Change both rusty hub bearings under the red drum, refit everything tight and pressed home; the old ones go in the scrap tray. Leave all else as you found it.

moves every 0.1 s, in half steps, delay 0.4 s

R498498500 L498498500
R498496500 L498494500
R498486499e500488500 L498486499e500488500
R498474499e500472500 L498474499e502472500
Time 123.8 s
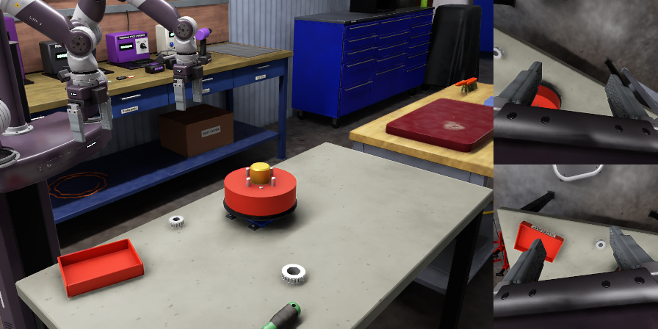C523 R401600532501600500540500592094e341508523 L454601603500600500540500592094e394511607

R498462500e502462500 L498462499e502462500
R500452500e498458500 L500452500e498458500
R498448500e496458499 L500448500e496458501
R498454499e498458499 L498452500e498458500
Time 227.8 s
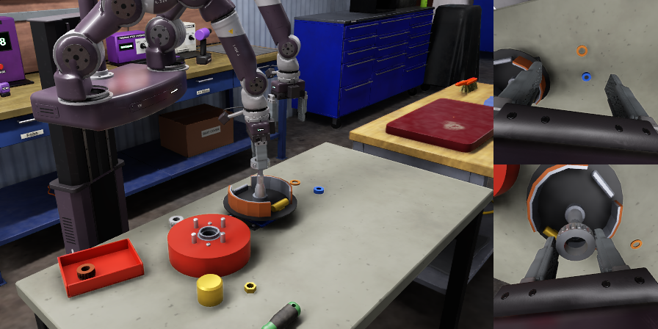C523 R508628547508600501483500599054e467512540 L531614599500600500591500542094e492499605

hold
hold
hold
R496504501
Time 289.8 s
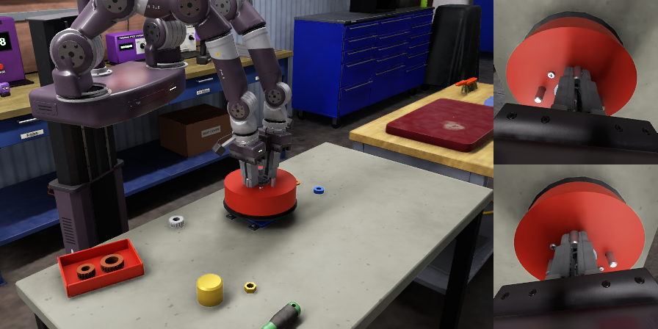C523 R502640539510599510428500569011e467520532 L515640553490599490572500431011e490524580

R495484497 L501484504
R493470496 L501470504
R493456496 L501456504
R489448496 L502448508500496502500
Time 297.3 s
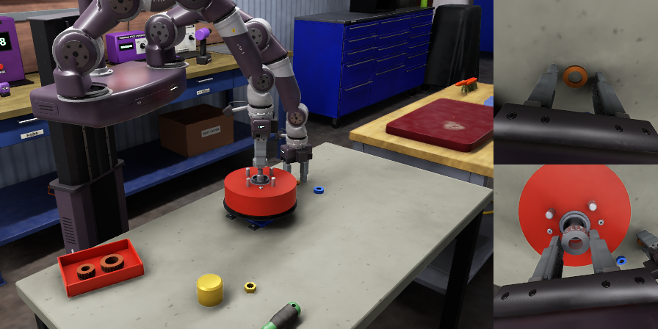C523 R508627547500600500498500600040e467514540 L539666596500600500591500541051e506548602

R498522499
R496520499
R496520499
R496522499
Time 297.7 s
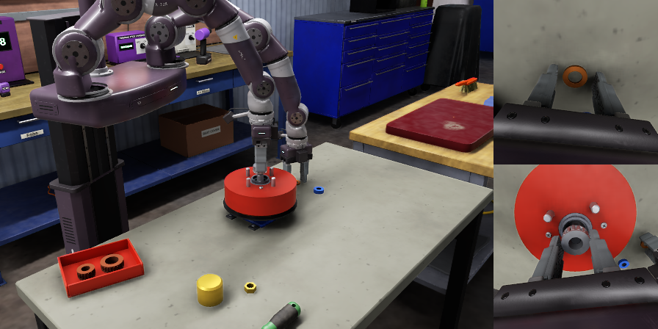C523 R508632547500600500497500600040e468517540 L539666596500600500591500541051e506548602

R498520499
R496510499500502500500
R496502499
hold
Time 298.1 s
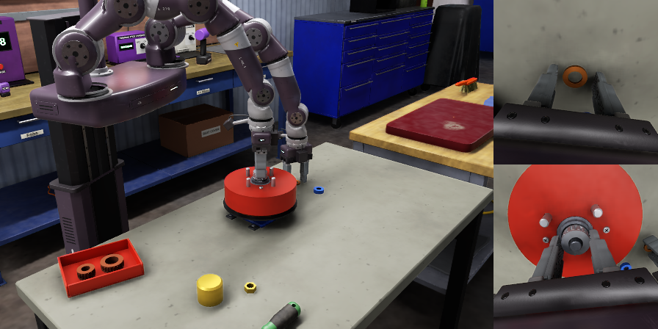C523 R508637547500600500498500600040e470521540 L539666596500600500591500541051e506548602

hold
R496500499500500500510
R496500499500500500507
R498500500
hold
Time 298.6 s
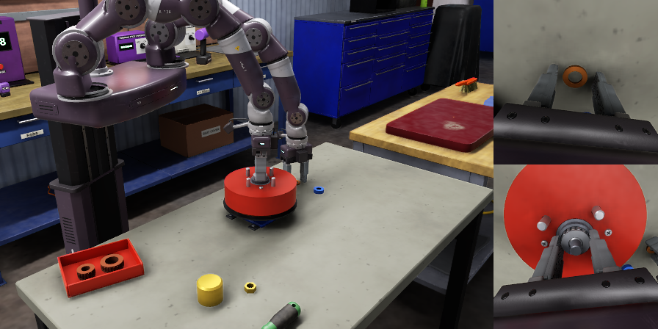C523 R508638547500600500498500600040e470522540 L539666596500600500591500541051e506548602

R498490499
R498478499
R498478499
R498488499
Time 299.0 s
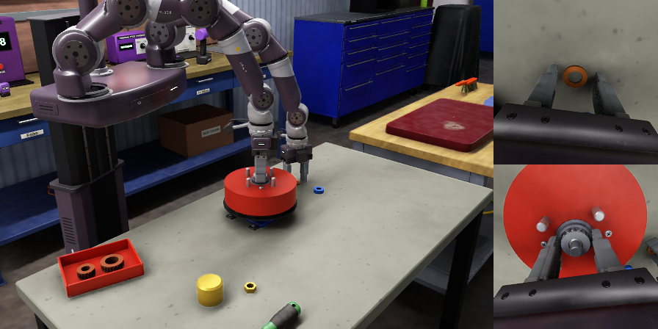C523 R508639547500600500498500600047e470523540 L539666596500600500591500541051e506548602

hold
hold
R498498499500500500480
hold
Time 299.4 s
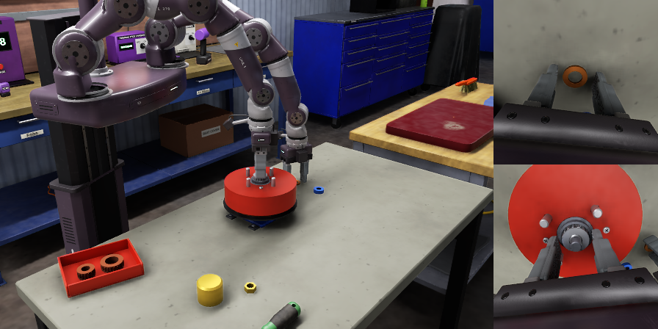C523 R508635547500600500498500600047e469520540 L539666596500600500591500541051e506548602

hold
hold
R498500500
R498504500
R498508500
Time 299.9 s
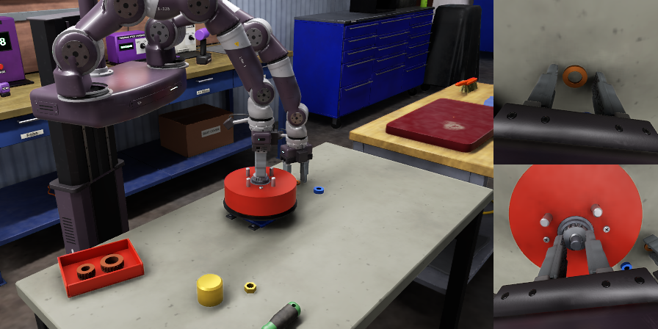C523 R508635546500600500498500600027e469520540 L539666596500600500591500541051e506548602

R498512499
R496514499
R496522499
R496528499
hold
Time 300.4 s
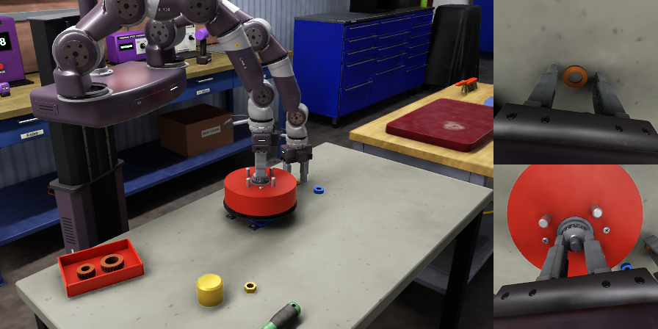C523 R509636547500600500498500600027e470521540 L539666596500600500591500541051e506548602

hold
R496518499
R496508499
R496504499
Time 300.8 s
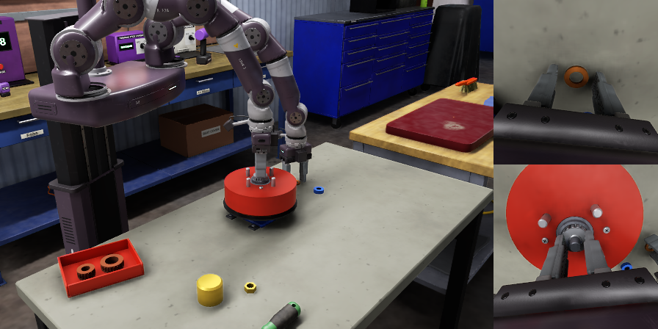C523 R509636547501600500498500600027e470522540 L538666596500600500591500541051e506548602

hold
hold
L496498499500500500460
L498498499500500500460
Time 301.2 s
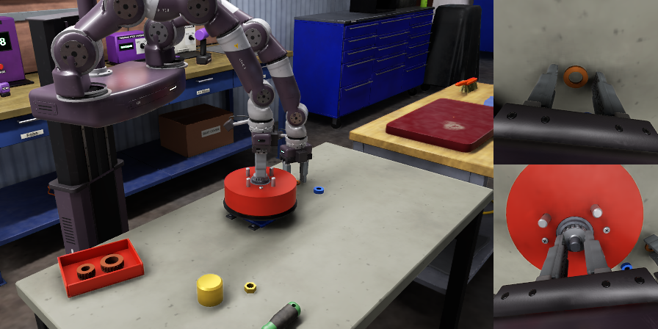C523 R509636547500600500498500600027e469521540 L539666596500600500591500541051e506548602

L498498499500500500464
hold
hold
hold
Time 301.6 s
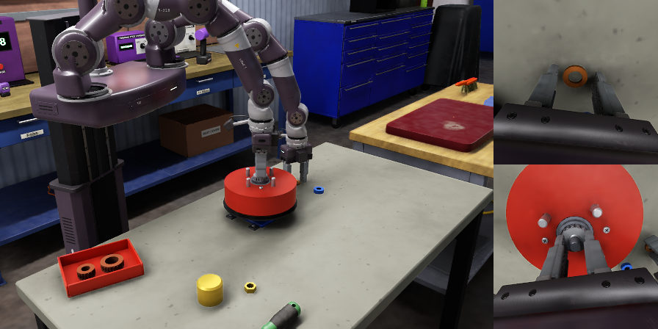C523 R509636547500600500498500600027e469521540 L539666596500600500591500541034e506548602

R495482497500500500517
R495458495 L498494499
R495448487 L495470495500502500500
R492456473 L489442486500506500500
R492472446 L478422466500510500500
R490488422 L468414450500514500500
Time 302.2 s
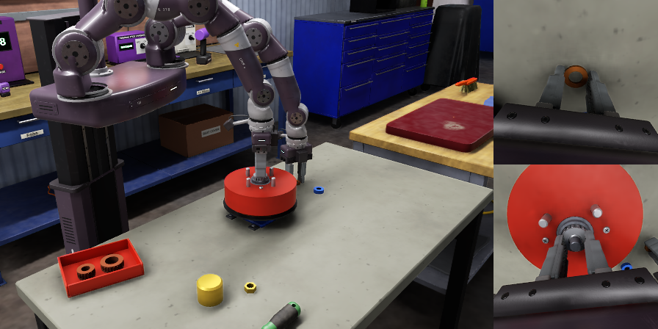C523 R509634547501600500498500600044e468517540 L539666596500600500591500541034e506547602

R489504408 L464414441500516500500
R490512402 L461416437500518502500
R487522400 L458420436500518502500
R488528404 L454426433499518502500
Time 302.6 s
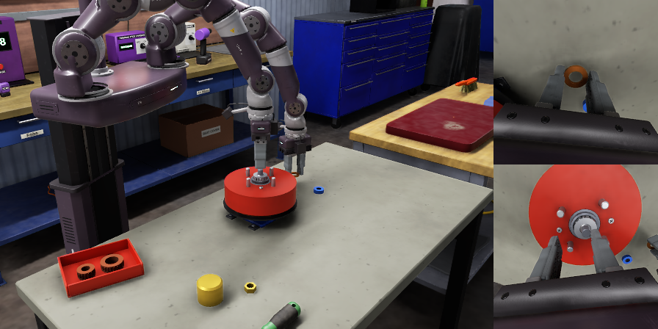C523 R508626538500600500498500600044e466512533 L536653591501600500593499536034e502532598

R488536406 L449436423499520502500
R488540406 L448448418500520502500
R491542408 L445458412500518502500
R491542408 L443468413499516502500
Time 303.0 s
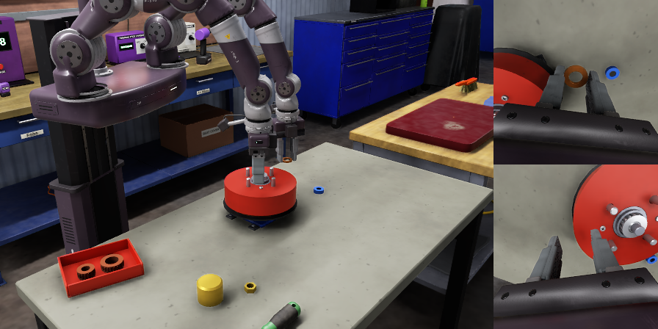C523 R505630517500600501498499600044e467515519 L528635578501600500597499523034e493516590

R489542408 L449486422498514500500
R489542408 L458504434498510500500
R489542408 L472518457498508500500
R491540410 L485526479
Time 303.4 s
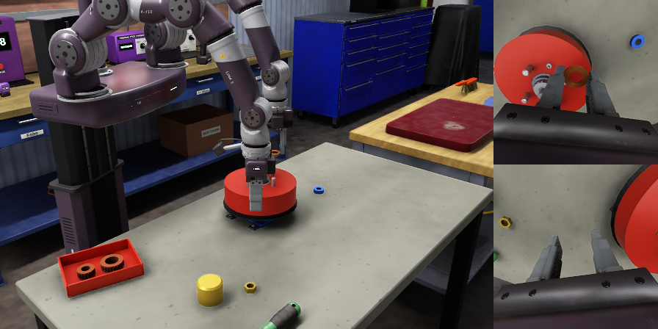C523 R504639496500600500498500600044e467524505 L516625559500600501600500510034e483509580

R493538415500502500500 L494520493
R493536424 L498506500
R493526442498500499500
R495516460 L499498502
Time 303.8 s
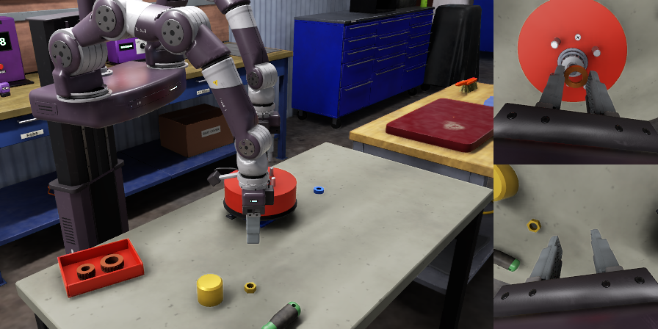C523 R501648475500600501498499600044e465535492 L509627547500600500600500502034e480512574

R496508482
R499502496
hold
hold
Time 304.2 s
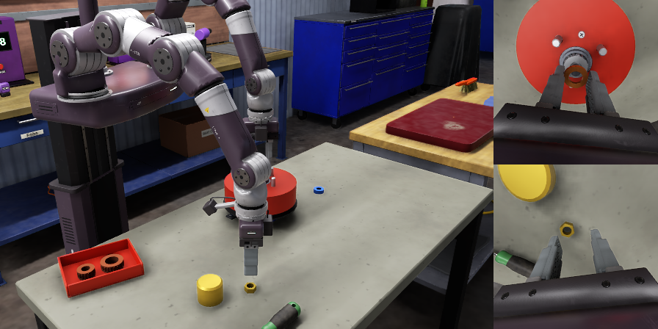C523 R500655460500600501499499600044e462545485 L508629546500600500600500502034e480513573

hold
hold
R499496504
R499496506 L499498504
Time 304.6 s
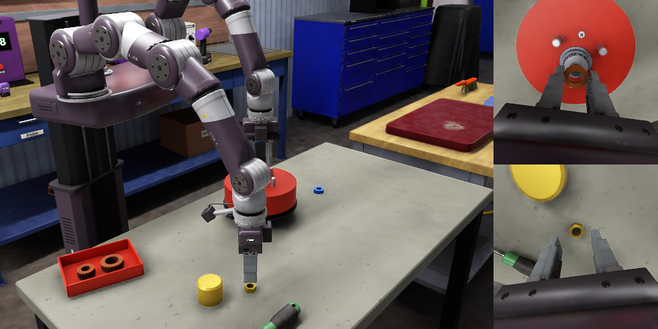C523 R500656459500600500499500600044e462545484 L509629546500600500600500502034e480513573

hold
hold
hold
R498516500 L499506502
R498534500 L499514502
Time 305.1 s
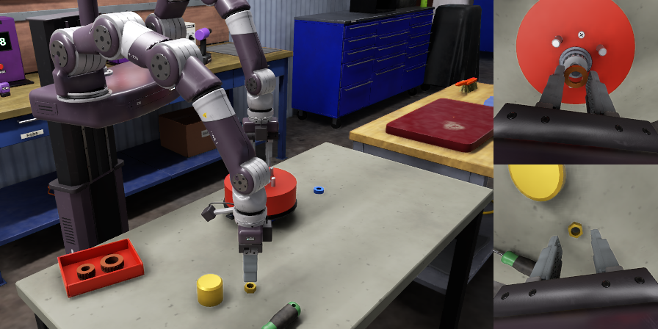C523 R500656459500600500499500600044e462545485 L509629547500600500600500502034e480513573

R500538502 L499522502
R500534502 L499526502
R499526502 L499524502
R497516503 L499518502
R497508503 L497508503
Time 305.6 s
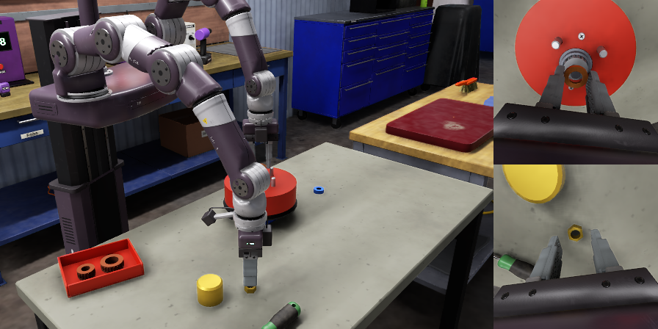C523 R500661459500600500499500600044e462551485 L509631547500600500600500502034e481516573

L497502503
L497500503
hold
hold
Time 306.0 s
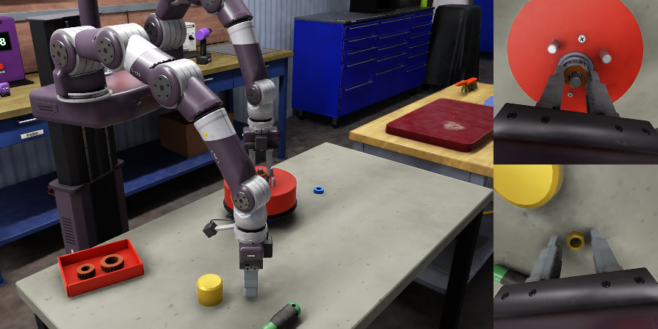C523 R500666459500600500499500600044e462556485 L509635547500600500600500502034e482518572

hold
R499496502500500500460 L497500503500500500518
R499498502500500500460
R500498502500500500474
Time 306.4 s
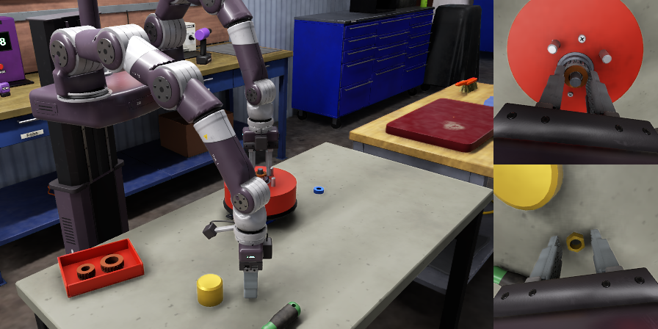C523 R500666459500600500499500600044e462556485 L509635547500600500600500502034e482518572

hold
R499484506498492500500 L499486502
R499460515500480500500 L500466502
R502446536500464500500 L506454507
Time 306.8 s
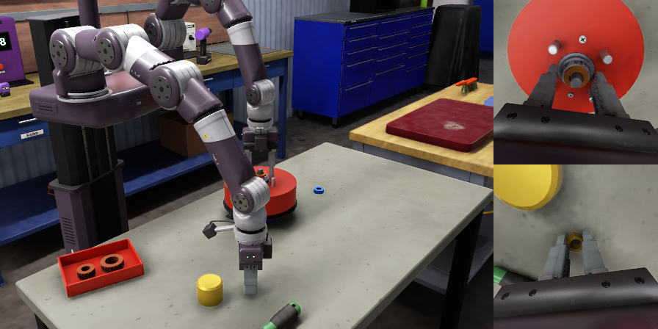C523 R500666459500600500499500600022e462556485 L508636547500600500600500502052e482518572

R503446565500444500500 L516454515500498500500
R504450579500430500500 L533468527500494500500
R507454583500424500500 L553484541500492500500
R509458582502424501500 L567498550500490502500
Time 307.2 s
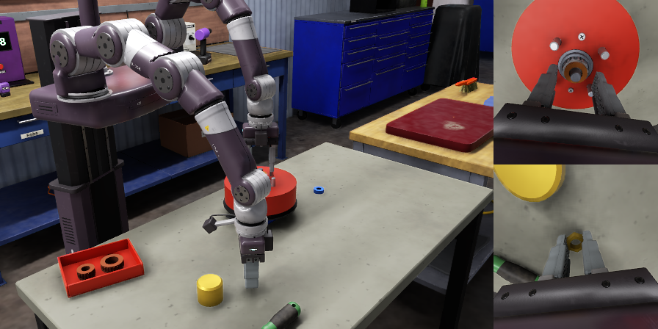C523 R501660463500600500483500599022e463548487 L509630547500600500600500502052e481514573

R508462578502422501500 L576508552500488500500
R505464575502422501500 L579516556501488498500
R503462573502422500500 L577524556501488498500
R505462573502422500500 L572536553500486500500
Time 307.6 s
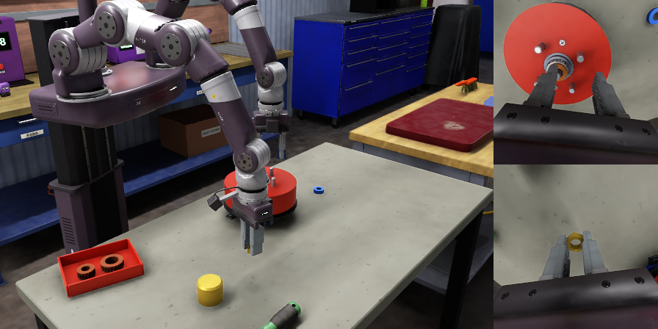C523 R502650480500600499434501575022e467534497 L520626555499600500600501508052e486512579

R507464572500422500500 L567548550500486498500
R504466571500424502500 L564558545501486498500
R504464569502424501500 L557568540501488498500
R506464568502422500500 L549570536500488498500
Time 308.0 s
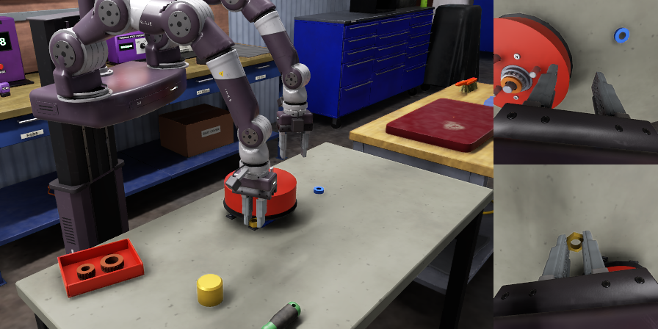C523 R504642496501600500403501525022e468525507 L537631567499600500598501518052e497521586

R506464570502422500500 L542568531500490498500
R505462573502422500500 L535556525501492496500
R505462575502422500500 L525540519501494496500
R506466579500422502500 L513524511
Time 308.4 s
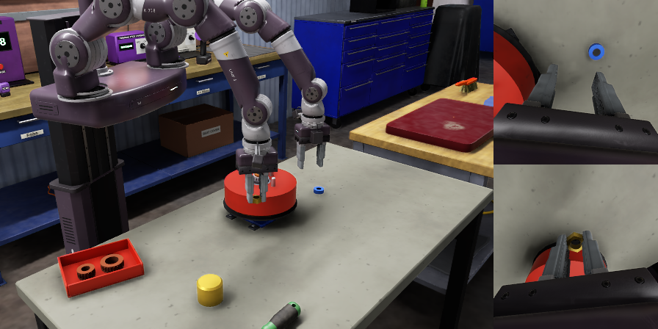C523 R505634511500600499406500466022e467518518 L550646576499600500596501528052e505537591

R507470585500422502500
R505480585502428500500
R504494581502438500500 L498498499
R504510561502452500500 L498498499500500500500
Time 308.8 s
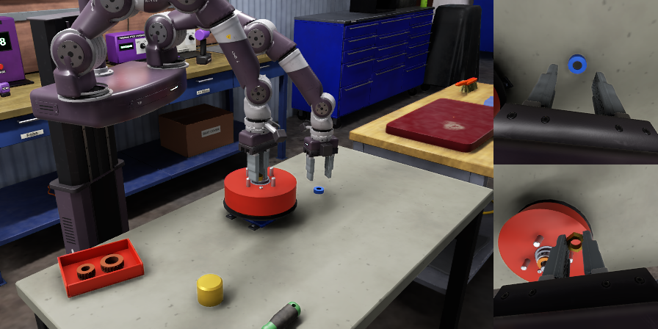C523 R507627528500600499441499419022e466512529 L556655580499600500595501532052e508549594

R504526534502468500500
R501526514502482500500
R499512504
hold
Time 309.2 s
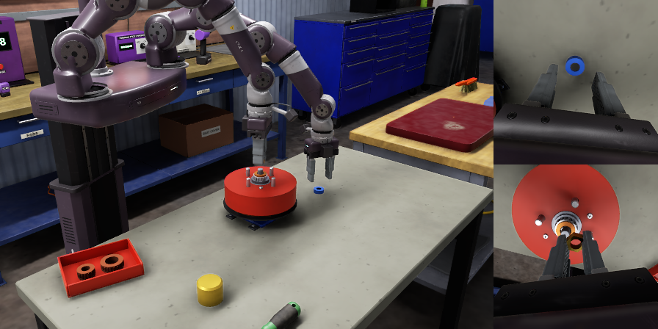C523 R508625545500600499485499401022e466512539 L556655580500600500595500532052e508549594

hold
hold
hold
hold
